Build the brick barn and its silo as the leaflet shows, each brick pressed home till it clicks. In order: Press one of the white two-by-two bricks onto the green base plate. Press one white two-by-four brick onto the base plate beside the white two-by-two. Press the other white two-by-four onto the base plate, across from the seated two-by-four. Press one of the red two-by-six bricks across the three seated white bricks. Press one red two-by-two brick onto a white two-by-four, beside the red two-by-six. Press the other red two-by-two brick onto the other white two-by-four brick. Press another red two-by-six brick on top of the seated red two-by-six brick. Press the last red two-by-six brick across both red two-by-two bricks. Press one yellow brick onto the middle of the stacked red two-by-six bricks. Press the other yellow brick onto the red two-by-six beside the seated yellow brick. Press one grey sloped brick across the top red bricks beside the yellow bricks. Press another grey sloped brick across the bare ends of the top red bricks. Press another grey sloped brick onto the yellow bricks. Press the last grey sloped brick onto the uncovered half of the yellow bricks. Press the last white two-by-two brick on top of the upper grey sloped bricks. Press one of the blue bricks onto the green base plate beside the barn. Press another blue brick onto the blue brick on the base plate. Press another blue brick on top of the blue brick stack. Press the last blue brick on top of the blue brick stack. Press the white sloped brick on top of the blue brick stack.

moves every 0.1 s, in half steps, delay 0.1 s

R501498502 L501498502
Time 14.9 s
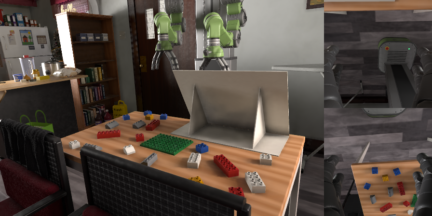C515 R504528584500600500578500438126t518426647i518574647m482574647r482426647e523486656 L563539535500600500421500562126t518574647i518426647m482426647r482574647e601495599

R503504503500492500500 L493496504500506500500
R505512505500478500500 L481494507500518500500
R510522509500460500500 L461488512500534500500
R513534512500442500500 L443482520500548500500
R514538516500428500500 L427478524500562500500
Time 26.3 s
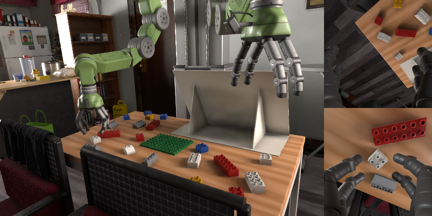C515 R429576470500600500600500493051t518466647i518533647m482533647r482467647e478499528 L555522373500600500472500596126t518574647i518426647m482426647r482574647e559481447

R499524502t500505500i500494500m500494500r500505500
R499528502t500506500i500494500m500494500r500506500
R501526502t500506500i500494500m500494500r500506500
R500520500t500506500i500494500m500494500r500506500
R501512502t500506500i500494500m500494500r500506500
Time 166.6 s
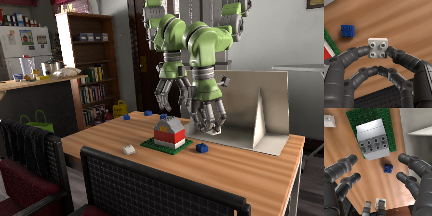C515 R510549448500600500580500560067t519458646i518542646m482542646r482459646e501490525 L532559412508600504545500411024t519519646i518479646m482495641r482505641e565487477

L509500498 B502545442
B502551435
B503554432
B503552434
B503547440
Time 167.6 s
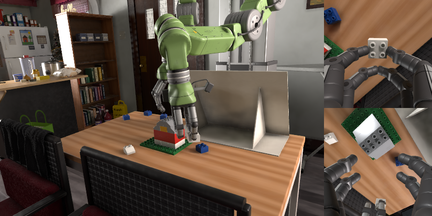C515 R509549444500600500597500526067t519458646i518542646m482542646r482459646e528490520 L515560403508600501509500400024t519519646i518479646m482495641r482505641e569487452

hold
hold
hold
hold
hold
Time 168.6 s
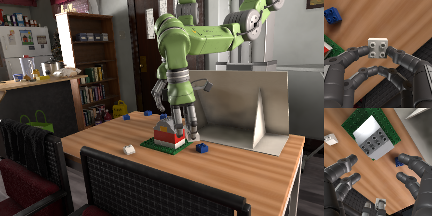C515 R509549445500600500597500526067t519458646i518542646m482542646r482459646e528490520 L515559404508600501509500400024t519519646i518479646m482495641r482505641e569487452

R458484518500534500500 L500496506500502500500
R433478525500552500500 L498494516500506500500
R414480535500568500500 L493490531500512500500
R404490542502576501500 L489486547500518500500
R404502555504580499500 L487482563500524500500
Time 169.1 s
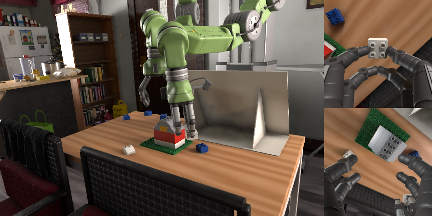C515 R494545450500600500599500488067t519458646i518542646m482542646r482459646e523490522 L514558407508600500504500400024t519519646i518479646m482495641r482505641e570488454

R415514570502582499500 L483480576500528500500
R427522584502582499500 L479478583500532500500
R439526595502580499500 L476478589500536500500
R443526601502580499500 L473478590501536498500
R449528604502578499500 L473480590501536498500
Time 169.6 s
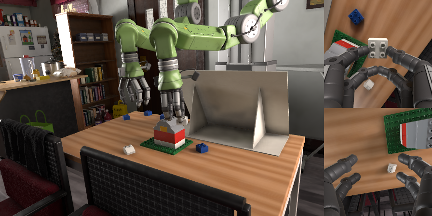C515 R472549469503600501563499422067t519458646i518542646m482542646r482459646e518493529 L509553427508600497476499403024t519519646i518479646m482495641r482505641e573489464

R452528607502578499500 L474482588502538501500
R458526609502578499500 L476488587502538501500
R463528612502576499500 L480496580502532499500
R465528613502576499500 L485510564501526498500
R469528614501576498500 L490522543500520500500
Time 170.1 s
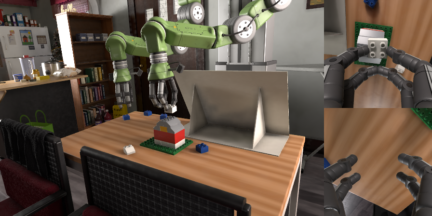C515 R459557498506600499494499400067t519458646i518542646m482542646r482459646e520498541 L502550450508600495445500416024t519519646i518479646m482495641r482505641e572489472

R475528615501574498500 L497526520
R479528615501572498500 L500520506
R481532615501572498500 L502510501501500502500
R482536613502570501500
R482540603502566501500
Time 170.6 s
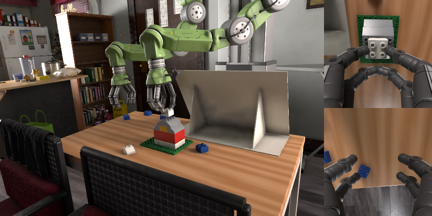C515 R451565529507600493431500428067t519458646i518542646m482542646r482459646e523500549 L500555456507600494438500422024t519519646i518479646m482495641r482505641e571490474

R488544582502552501500 L502498501500500500500
R492544552502532501500
R498532524501516502500
R500514508
hold
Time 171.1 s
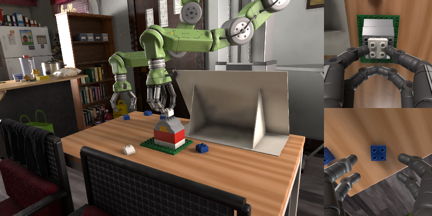C515 R447576548504600491408500462067t519458646i518542646m482542646r482459646e521502552 L500555456507600494438500422024t519519646i518479646m482495641r482505641e571490474

hold
R502498499
hold
hold
R503498497
L502498499
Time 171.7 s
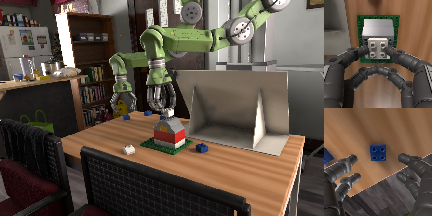C515 R447577548503600492408500462067t519458646i518542646m482542646r482459646e522502552 L500555456507600494438500422024t519519646i518479646m482495641r482505641e571490474

hold
hold
hold
L504506499
L505512497
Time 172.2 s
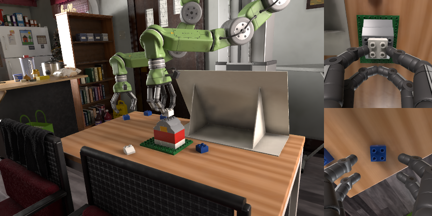C515 R447577548503600492408500462067t519458646i518542646m482542646r482459646e522502552 L500555456507600494438500422024t519519646i518479646m482495641r482505641e571490474

L504510499
L504508499
L504512499
L506518500
L508520502502500501500
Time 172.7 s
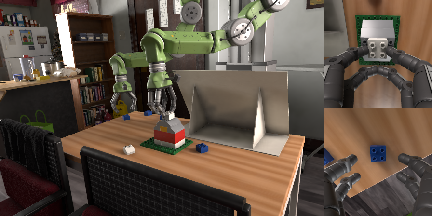C515 R447577548503600492408500462067t519458646i518542646m482542646r482459646e522502552 L500558456507600494438500422024t519519646i518479646m482495641r482505641e572491473

L508524500
L508520500
hold
L510520503502500499500
hold
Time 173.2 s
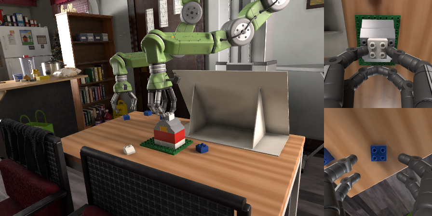C515 R448577548503600491408500462067t519458646i518542646m482542646r482459646e522502552 L500559456507600494438499422024t519519646i518479646m482495641r482505641e571491473

R501500498t500503500i500497500m500497500r500503500 L508518500t500475488i500537482m500521487r500479487
R500506500t500509500i500491500m500491500r500509500 L506510502t500491497i500514496m500508496r500492496
R500514500t500512500i500488500m500488500r500512500 L504504501502498501500t500501500i500500501m500500501r500500501
R500522500t500512500i500488500m500488500r500512500 L504502501t500501500i500499500m500499500r500501500
R498526499t500512500i500488500m500488500r500512500 L502500501t500501500i500499500m500499500r500501500
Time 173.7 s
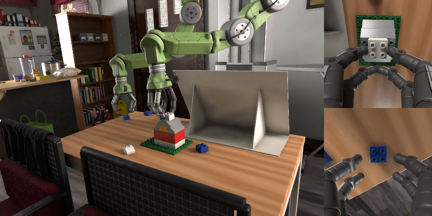C515 R447579548503600492408500462048t519468646i518533646m482533646r482468646e521502552 L500559456507600494438500421028t519521646i518477646m482494642r482507642e571491473

R500522500500498500500t500512500i500488500m500489500r500512500 L502498501t500501500i500499500m500499499r500501499
R504516501t500511500i500488500m500489500r500511500 L504492501t500505500i500495500m500492501r500508501
R504510501t500505500i500495500m500491500r500505500 L504478501t500513500i500488500m500480503r500520503
R504508501t500499500i500501500m500496500r500505500 L502468501t500518500i500484500m500474504r500526504
Rt500503499i500497499m500499500r500501500 L502476501t500516500i500485500m500475503r500525503
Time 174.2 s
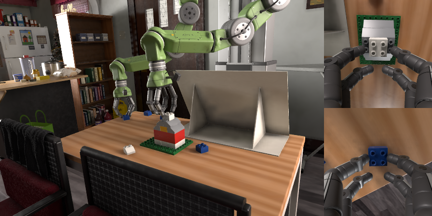C515 R447584548503600491408500461028t519479647i518523647m482517646r482482646e520502552 L500556456507600495438500421046t519531646i518469646m482480644r482520644e572491473

Rt500515495i500478492m500484493r500518493 Lt500507501i500492500m500483502r500517502
Rt500527488i500462481m500468482r500533482 L500500500498500499500i500497500
Rt500534481i500453471m500462474r500539473
Ri500454472m500471480r500529479 Lm500498500
Rt500534481m500471480r500529479 L504498499r500501500
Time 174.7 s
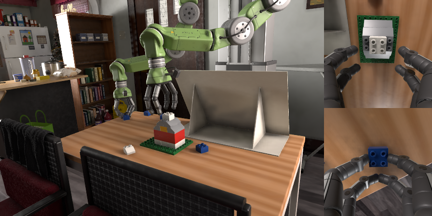C515 R447585548504600492408500461024t519481646i518522646m482505641r482496641e519502552 L500554456507600494439500421067t519541647i518458646m482459647r482541647e572490474

Rt500533482i500453472r500529480
R502488499 L502490499
R502472499 L505474497502498501500
R512458480500498500500 L520462489503486503500
R526452451500492500500 L545460473503468505500
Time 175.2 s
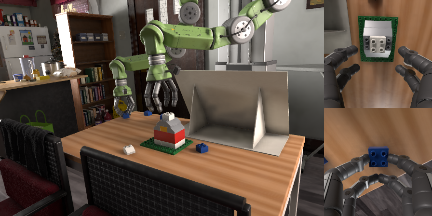C515 R447581548503600492408500461024t519481646i518522646m482505641r482496641e520502552 L500550455507600495440500420067t519541647i518458646m482459646r482541647e572489473

R541460420500488500500 L569466459503452505500
R548476399500484500500 L586478449503440505500
R550488391500482500500 L587484447503436505500
R549492389500482500500 L578486451503438505500e556504507
R548494387498480499500 L559490460501450504500e543504508
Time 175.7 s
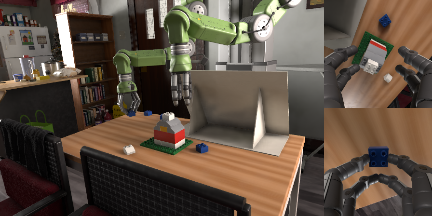C515 R459573524504600493414500449024t519481646i518522646m482505641r482496641e529503550 L520543444502600500486500401067t519541647i518458646m482459646r482541647e588489473

R546494386498480499500 L541492472499464502500e528500505
R545494388498480499500 L525494484498478499500e514498504
R550496387496478499500
R553498388497476497500
R555498389499476498500
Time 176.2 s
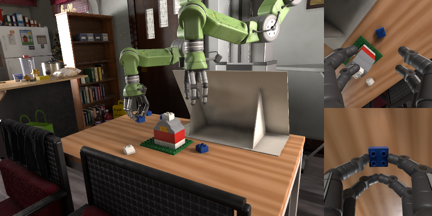C515 R472572493506600494426500433024t519481646i518522646m482505641r482496641e528503546 L528542438500600500510500400067t519541647i518458646m482459646r482541647e595490475

R554504392498478499500 L502500501
R550514402498480499500
R538524428498486499500
R521532460496492499500
R509528484
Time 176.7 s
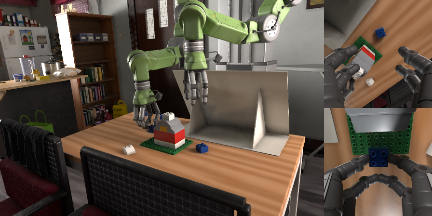C515 R485577469507600496439501421024t519481646i518522646m482505641r482496641e524501534 L528542438501600500509500400067t519541647i518458646m482459646r482541647e595490475

R501514496
hold
hold
hold
hold
R500506500
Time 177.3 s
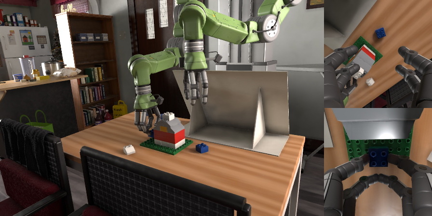C515 R485579468507600494439500421024t519481646i518522646m482505641r482496641e523501534 L528542438501600500509500400067t519541647i518458646m482459646r482541647e595490475

R500512500
R499512502
R499508502
R501512502502500501500
R503518503
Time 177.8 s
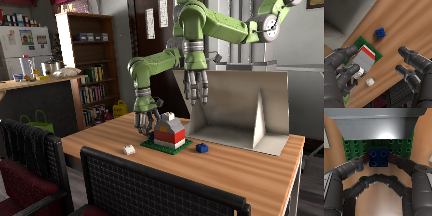C515 R484582468507600494439500421024t519481646i518522646m482505641r482496641e523501533 L528542438501600500509500400067t519541647i518458646m482459646r482541647e595490475

R505522505
R506526508504500501500
hold
hold
R503514505502500501500
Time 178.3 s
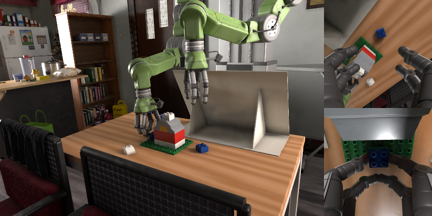C515 R485582468507600495439500421024t519482645i518522646m482505641r482496641e522501532 L528542439500600500509500400067t519541647i518458646m482459646r482541647e594489475

R503504503
R502500501502500501500
R502496501
R502492501
R504488501
